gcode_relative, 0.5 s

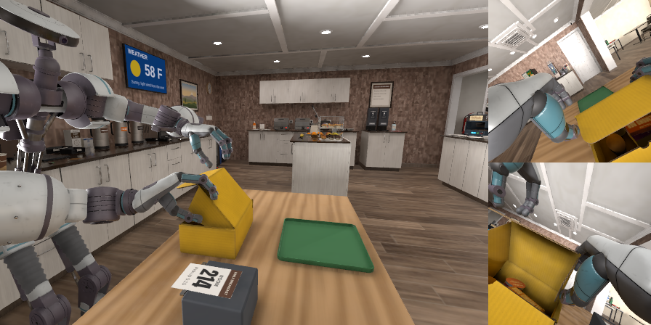R 741 -108 145, 79 32 -53, 49 18 85, 59, tips 21 18 153, 29 99 155, 6 97 154. L 690 116 233, 48 -1 -88, -88 -1 -48, 51, tips 21 -22 153, 29 -94 154, 6 -93 154. Base. Camera 1016 -677 379, -27 95 -19, 96 27 0

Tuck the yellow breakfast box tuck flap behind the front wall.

T1 G91 G1 X0.0 Y0.0 Z0.0 A0.0 B0.0 C0.0 S57.5
T1 M100 (index) 0.7 -1.1 -0.8
T2 G91 G1 X5.6 Y-70.3 Z-14.6 A-0.1 B1.7 C0.9 S51.5
